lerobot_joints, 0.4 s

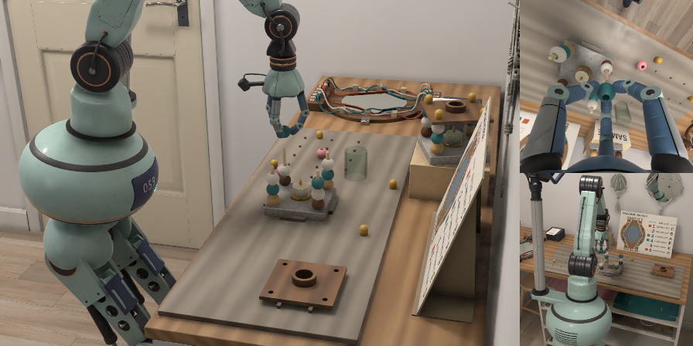R joints -7 13 118 -2 41 -74, 392 48 957, -1 0 -100, 14 99 -1, 23, tips 0 -20 145, 16 9 145, -17 9 145. Torso joints 268. Base. Camera 832 -1617 1640, -26 87 -42, 96 27 -3
{"j1.pos": -6.9, "j2.pos": 13.1, "j3.pos": 118.5, "j4.pos": -1.9, "j5.pos": 40.6, "j6.pos": -73.7, "grip.pos": 16, "thumb_x.pos": 0.0, "thumb_y.pos": -19.8, "thumb_z.pos": 145.1, "index_x.pos": 16.1, "index_y.pos": 9.4, "index_z.pos": 145.0, "middle_x.pos": -17.0, "middle_y.pos": 9.5, "middle_z.pos": 145.4, "t1.pos": 268.2, "forward.pos": 0.0, "left.pos": 0.0, "turn_left.pos": 0.0}

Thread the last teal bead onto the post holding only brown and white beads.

{"j1.pos": -7.0, "j2.pos": 16.3, "j3.pos": 119.7, "j4.pos": -2.1, "j5.pos": 36.2, "j6.pos": -73.4, "grip.pos": 5, "thumb_x.pos": 0.0, "thumb_y.pos": -11.8, "thumb_z.pos": 141.9, "index_x.pos": 2.3, "index_y.pos": 4.7, "index_z.pos": 138.8, "middle_x.pos": -1.2, "middle_y.pos": 2.2, "middle_z.pos": 137.4, "t1.pos": 268.2, "forward.pos": 0.0, "left.pos": 0.0, "turn_left.pos": 0.0}
